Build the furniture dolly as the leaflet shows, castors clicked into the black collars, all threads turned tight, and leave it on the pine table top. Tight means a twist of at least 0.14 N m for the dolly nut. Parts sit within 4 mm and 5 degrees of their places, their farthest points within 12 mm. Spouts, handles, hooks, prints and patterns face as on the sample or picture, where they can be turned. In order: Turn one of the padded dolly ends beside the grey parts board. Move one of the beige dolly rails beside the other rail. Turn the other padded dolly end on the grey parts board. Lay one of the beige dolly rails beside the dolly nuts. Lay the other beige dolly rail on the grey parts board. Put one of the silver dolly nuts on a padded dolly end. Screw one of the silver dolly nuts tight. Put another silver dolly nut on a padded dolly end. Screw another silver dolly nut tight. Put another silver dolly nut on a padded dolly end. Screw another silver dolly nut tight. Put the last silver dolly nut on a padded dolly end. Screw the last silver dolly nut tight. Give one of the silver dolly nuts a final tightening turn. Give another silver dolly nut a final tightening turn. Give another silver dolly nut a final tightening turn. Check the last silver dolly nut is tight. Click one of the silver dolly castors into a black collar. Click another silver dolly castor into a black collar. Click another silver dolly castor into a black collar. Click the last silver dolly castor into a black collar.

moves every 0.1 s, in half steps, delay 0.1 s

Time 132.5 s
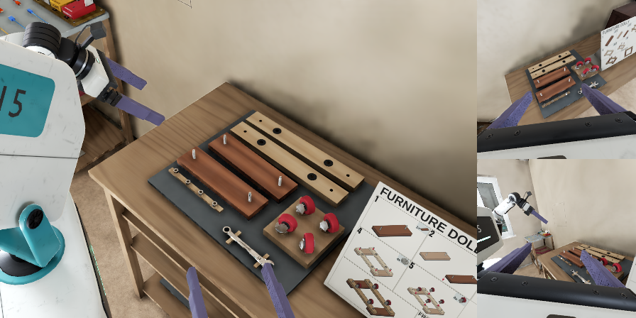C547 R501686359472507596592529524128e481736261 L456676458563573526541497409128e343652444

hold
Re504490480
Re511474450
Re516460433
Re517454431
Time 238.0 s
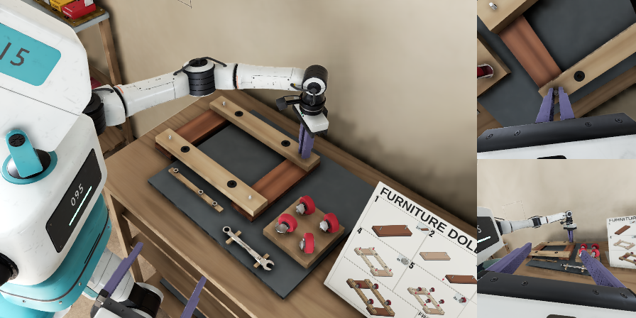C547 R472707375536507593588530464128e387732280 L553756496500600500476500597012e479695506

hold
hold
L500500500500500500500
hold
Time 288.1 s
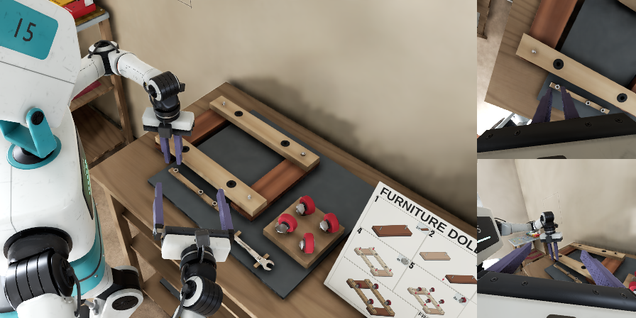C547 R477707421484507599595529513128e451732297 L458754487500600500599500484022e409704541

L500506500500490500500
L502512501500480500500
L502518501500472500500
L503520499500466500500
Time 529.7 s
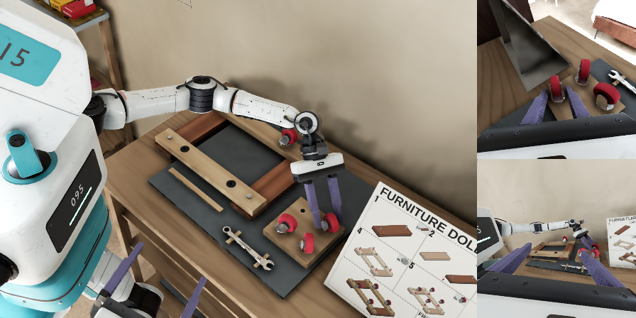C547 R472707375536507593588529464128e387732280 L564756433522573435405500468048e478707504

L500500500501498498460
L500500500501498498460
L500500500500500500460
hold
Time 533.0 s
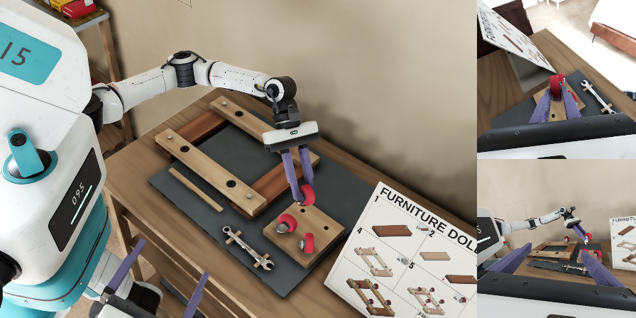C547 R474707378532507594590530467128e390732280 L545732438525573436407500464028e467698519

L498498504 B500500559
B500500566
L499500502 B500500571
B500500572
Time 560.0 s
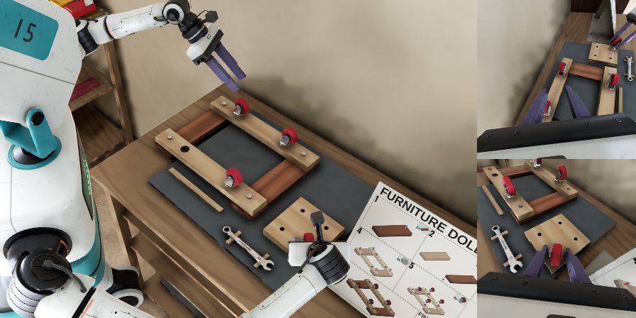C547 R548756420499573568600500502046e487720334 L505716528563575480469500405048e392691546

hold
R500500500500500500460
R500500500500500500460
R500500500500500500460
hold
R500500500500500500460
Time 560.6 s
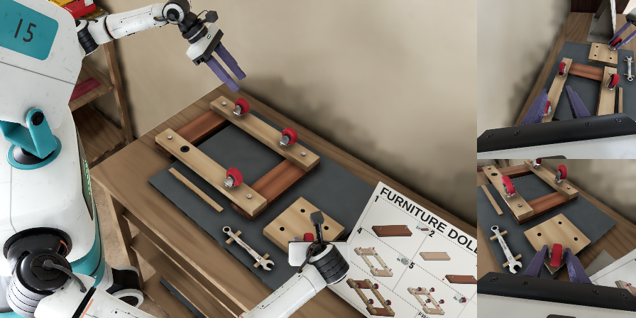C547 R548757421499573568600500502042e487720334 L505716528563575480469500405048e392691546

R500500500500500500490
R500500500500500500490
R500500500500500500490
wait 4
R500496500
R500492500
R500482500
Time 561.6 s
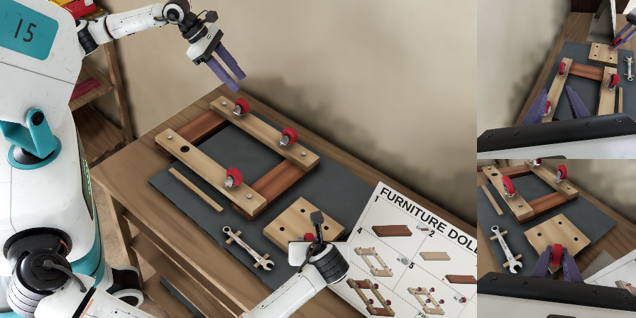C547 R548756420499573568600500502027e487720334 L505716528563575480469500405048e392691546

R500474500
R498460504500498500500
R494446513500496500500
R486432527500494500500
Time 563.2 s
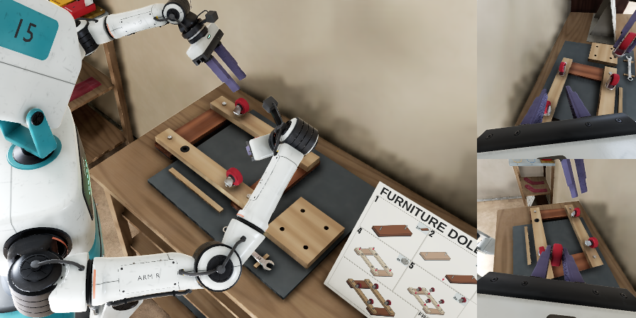C547 R513719467471574560590500544027e494700369 L505716528563575480470500405048e392691546

R413520569500476500500
R414532563500476500500
R414542558498478499500
R415552550498480499500
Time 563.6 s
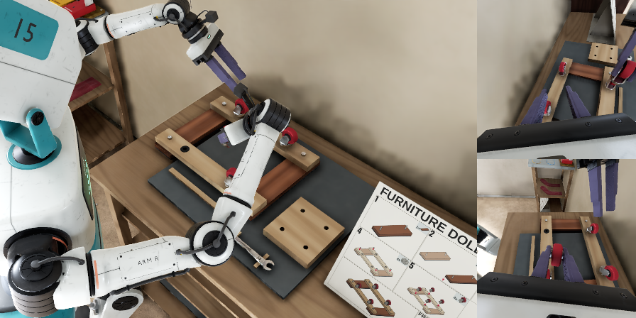C547 R494724482461575554581500559027e490701382 L505716528563575480469500405048e392691546

R422560544501482498500
R434560537503486499500
R447556527500488500500
R465544515500492500500
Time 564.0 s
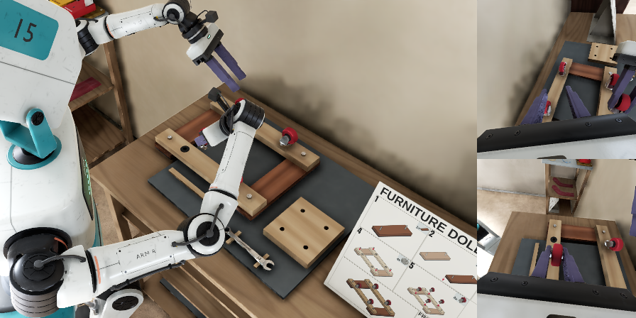C547 R478737491455575548573500569027e485707390 L505716528563575480469500405048e392691546

R481530509500496500500
R492514503
hold
hold
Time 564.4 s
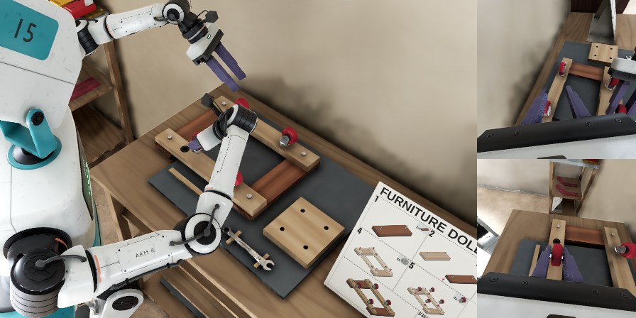C547 R474743493454575547571500571027e483710393 L505716528563575480469500405048e392691546

hold
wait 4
R500500500500498500500e508482497
Re515466491
Re516462487
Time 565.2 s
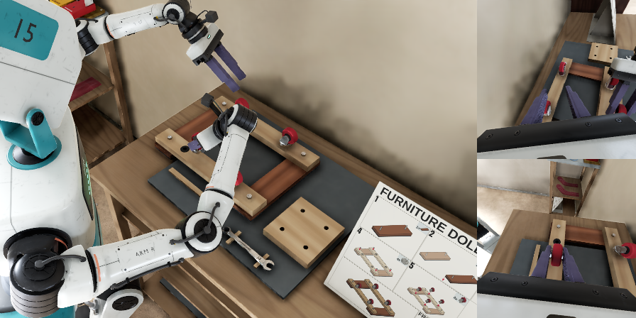C547 R474743493453575546570500571027e484709392 L505716528563575480469500405048e392691546

Re514464489
Re511466490
R495500507
R487502514
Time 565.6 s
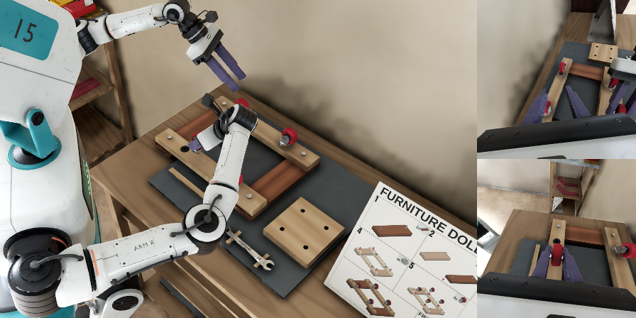C547 R474743493453575546570500571027e487701390 L505716528563575480469500405048e392691546

R474506526
R465510535500502500500
R462510538
R466512533
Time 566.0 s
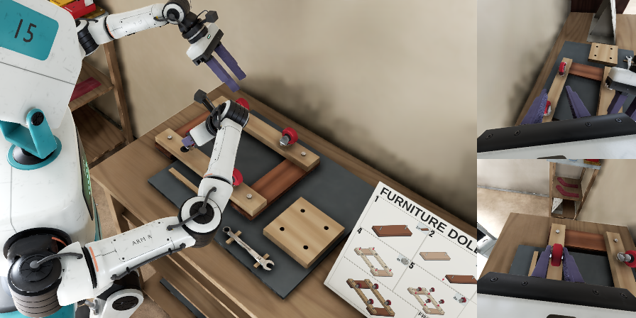C547 R468744499453575546570500571027e484701394 L505716528563575480469500405048e392692546

R476514525
R487516514
R496516505
R500514500
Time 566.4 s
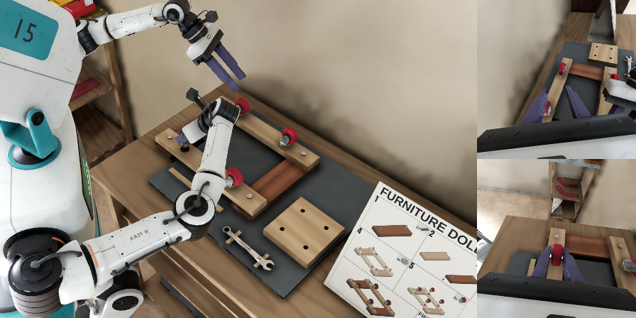C547 R464748504453575546571500571027e481702399 L505716528563575480469500405048e392691546

R501510498
R500508500
R500504500
hold
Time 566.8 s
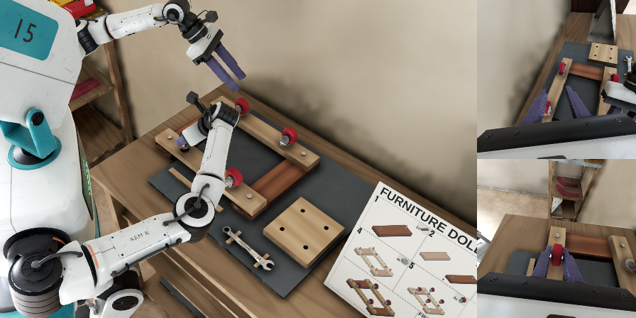C547 R464750504453575547571500571027e480703399 L505716528563575480469500405048e392691546

hold
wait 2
R501504498
R501514498
R501522498
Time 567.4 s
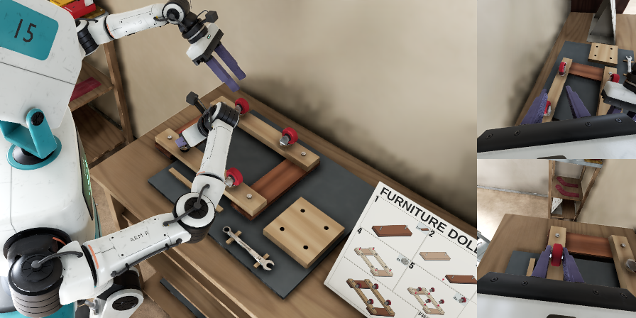C547 R464750504453575547571500571027e480703399 L505716528563575480469500405048e392692546

R503518499
R503514499
R503514499
R501520498
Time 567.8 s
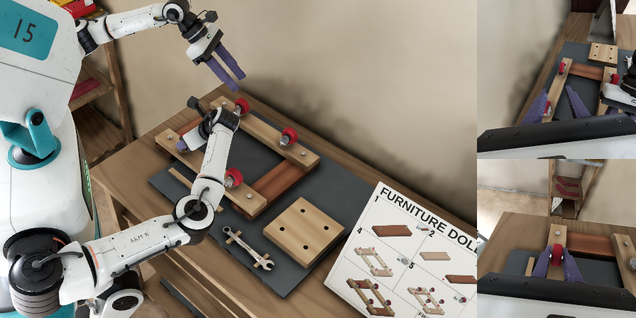C547 R464753504453575547571500571027e480705399 L505716527563575480469500405048e392691546

R501524498
R503528499
R503534499
R503538497
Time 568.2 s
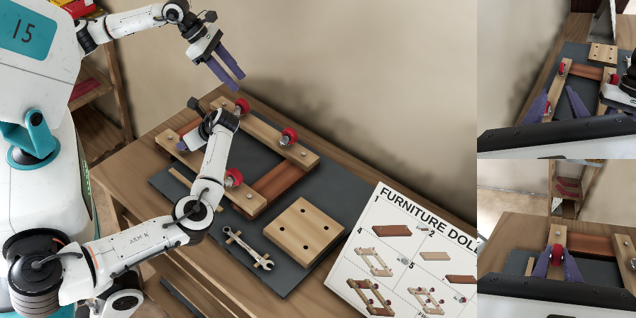C547 R464754504453575547571500571027e480706399 L505716527563575480469500405048e392691546

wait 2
R503530499
R503522499
R503520499
hold
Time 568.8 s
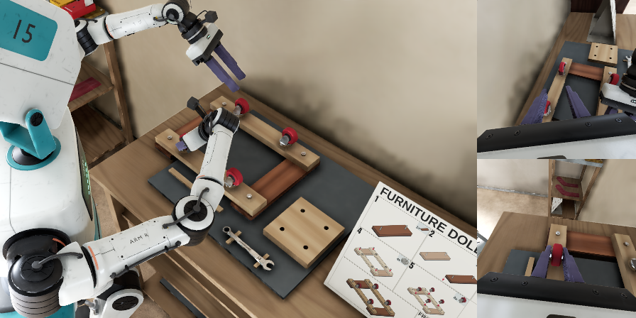C547 R464754504453575547571500571028e480706399 L505716527563575480469500405048e392692546

hold
R503510499
R503502499
R501500498
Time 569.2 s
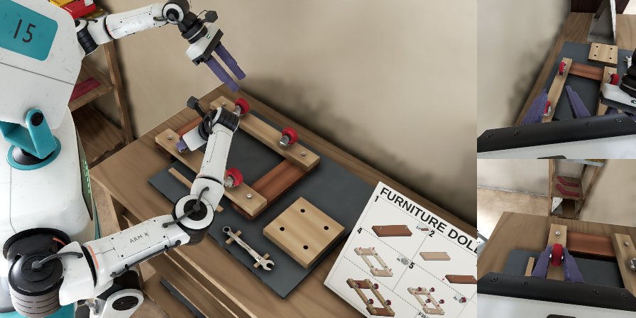C547 R464754504453575547571500571027e480705399 L505716528563575480469500405048e392692546

hold
hold
R501500498498500499520
hold
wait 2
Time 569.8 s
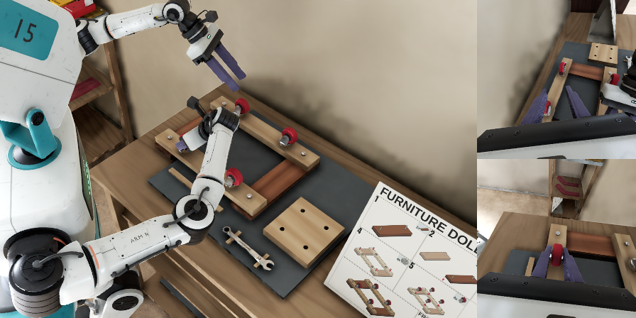C547 R464754504453575547571500571027e480705399 L505716528563575480469500405048e392691546

hold
hold
hold
hold
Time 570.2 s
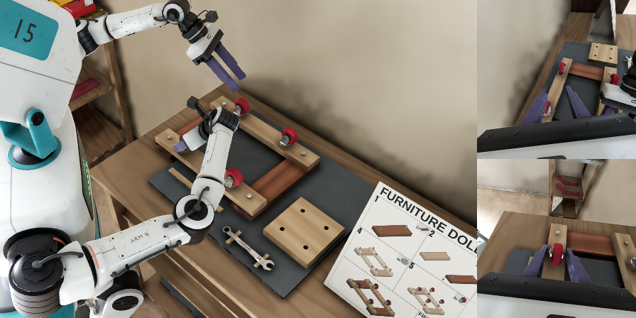C547 R464754504453575546571500571047e480705399 L505716527563575480469500405048e392691546

hold
R503492499
R505484498
R508472492
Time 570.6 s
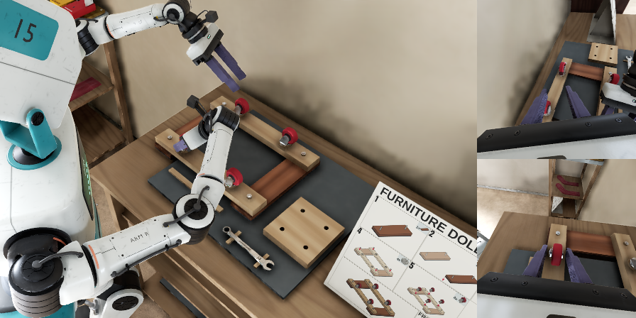C547 R464752504453575546571500571047e480705399 L505716528563575480469500405048e392692546

R509458489
R509442484
R502430479
R493422475
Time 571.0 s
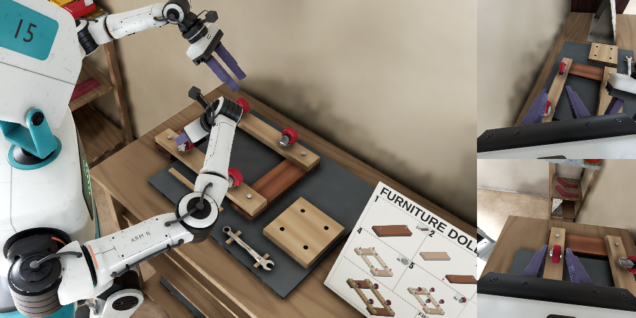C547 R466742501454576546571500571047e483700397 L505716528563575480469500405048e392692546

R487420475
R481428474
R480438476
R482456481
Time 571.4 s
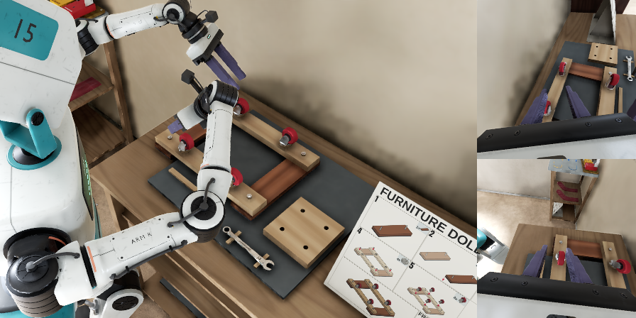C547 R463726495454576546571500571047e486692392 L505716528563575480469500405048e392692546

R489474486
R494488493
hold
hold
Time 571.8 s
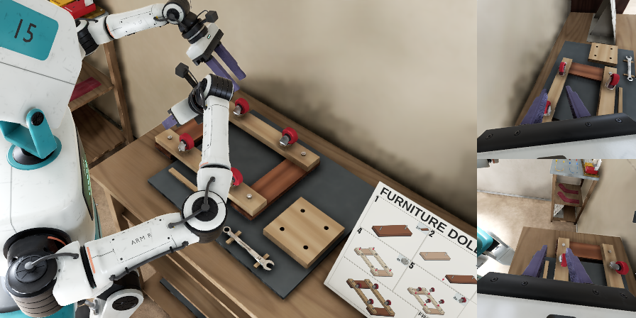C547 R461720493454576546571500571047e488689389 L505716528563575480469500405048e392692546

hold
hold
hold
hold
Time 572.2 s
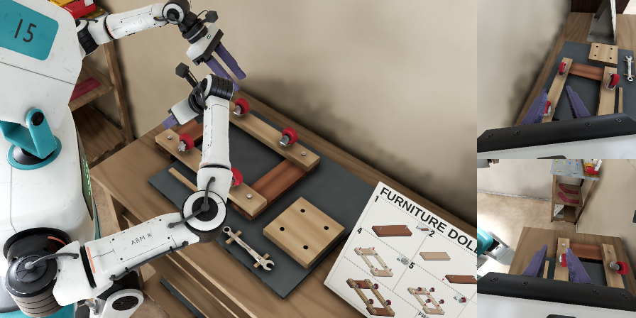C547 R461720493453576546571500571047e488689389 L505716528563575480469500405048e392692546

hold
hold
hold
hold
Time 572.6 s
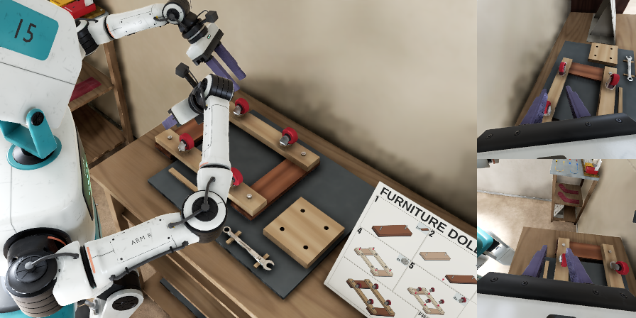C547 R461720493453576546571500571047e488689389 L505716528563575480469500405048e392692546

done
